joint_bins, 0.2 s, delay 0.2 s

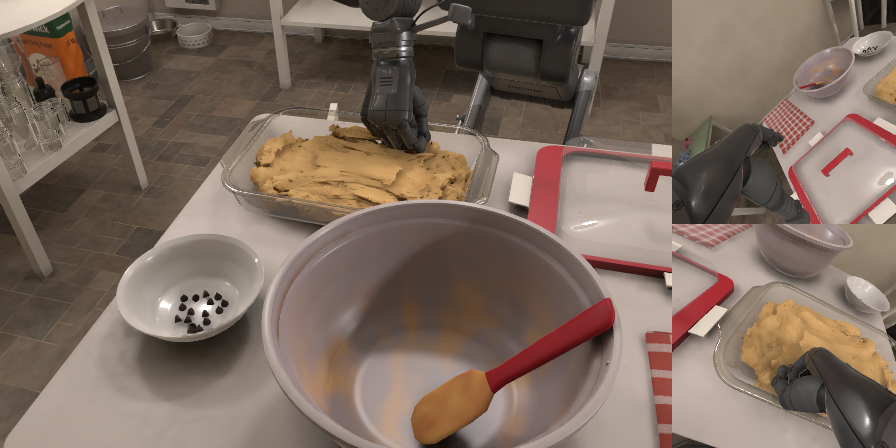R joints 103 32 -96 108 -110 69 -97, 495 -30 15, -24 21 -95, 97 6 -23, 0, tips 35 67 99, 21 42 63, 5 40 63, -10 38 58, -22 37 55. L joints 142 71 -87 96 92 -97 26, 455 400 320, 0 0 -100, -100 0 0, 96, tips 15 12 123, 21 -106 124, 4 -106 125, -13 -107 122, -28 -104 102. Torso joints 174. Base. Camera 1280 258 558, -68 -37 -64, -44 90 -6

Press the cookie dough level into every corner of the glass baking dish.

128 126 128 127 128 128 129 0 128 128 128 128 128 128 128 128 128 128 128 128 128 128 128 128 128 128 128 128 128 128 255 128 128 128 128 128 128 128 128 128 128 128 128 128 128 128 128 128 128 128
